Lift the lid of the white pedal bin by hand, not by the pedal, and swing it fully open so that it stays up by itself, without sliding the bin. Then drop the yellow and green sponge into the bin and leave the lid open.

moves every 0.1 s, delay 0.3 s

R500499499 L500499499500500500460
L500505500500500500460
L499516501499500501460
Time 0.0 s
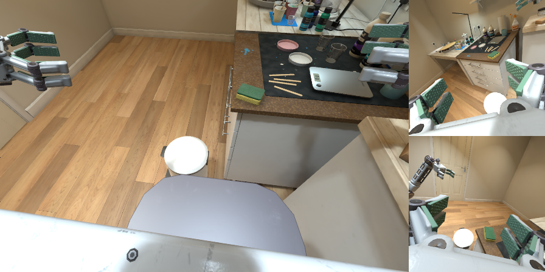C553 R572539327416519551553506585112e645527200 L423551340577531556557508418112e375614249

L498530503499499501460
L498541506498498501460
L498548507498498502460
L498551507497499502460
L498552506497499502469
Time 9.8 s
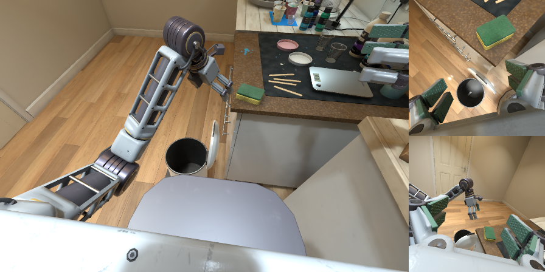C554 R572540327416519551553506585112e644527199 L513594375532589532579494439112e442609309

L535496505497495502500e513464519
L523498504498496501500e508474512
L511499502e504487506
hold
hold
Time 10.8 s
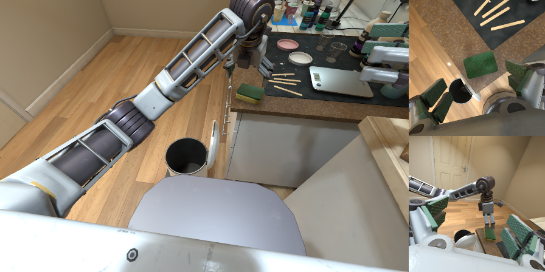C554 R571539326416519551553506585112e644526199 L537589379520594528588496453112e450587322

L512527508500501499500e498495503
L510527507
L507525506
L504520505
L503516504
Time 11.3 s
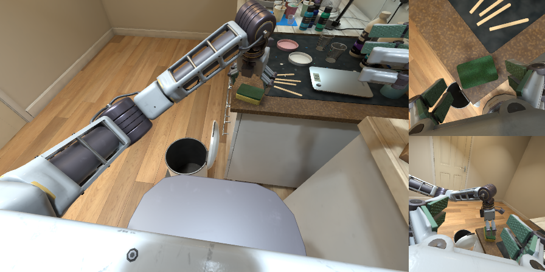C554 R571540326416519551553506585112e644526199 L542599382521594527587495452112e448585323

L501509502
hold
hold
L499498499500500500469
hold
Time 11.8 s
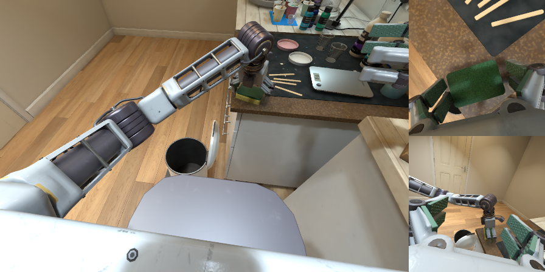C554 R571539326416519551553506585112e644526199 L545610385521594527587495451112e450588322

hold
hold
hold
L499501500500500500497
hold
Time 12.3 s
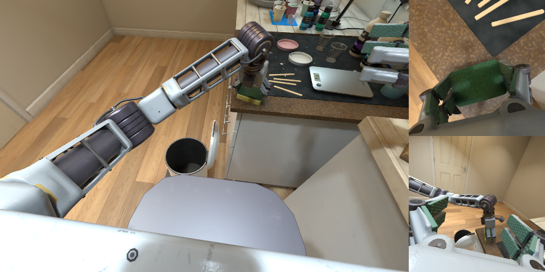C554 R571539326416519551553506585112e644526199 L545609385521594527587495451082e450587322

hold
L499500500
L499493500
L498484499
L494474499
L489470498
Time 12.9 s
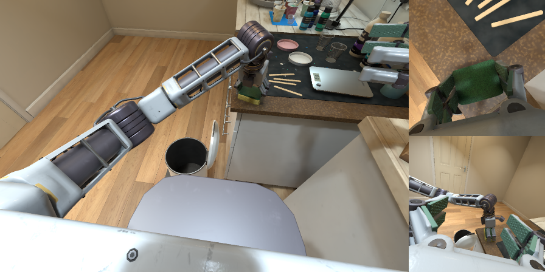C554 R571539326416519551553506585112e644526199 L545608385521594527587495451081e450587322

L487474499
L489483499
L493491499
hold
hold
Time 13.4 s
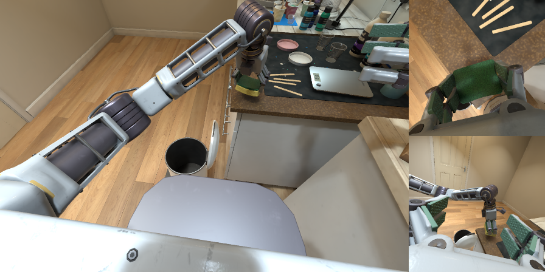C554 R571539326416519551553506585112e644526199 L541597385521594527587495451080e447583324

hold
L488499498500499500500
L474499497500498500500e483509498
L460500497500497499500e471514496
L451501496500497499500e463515494
L446505496500497500500e459514492
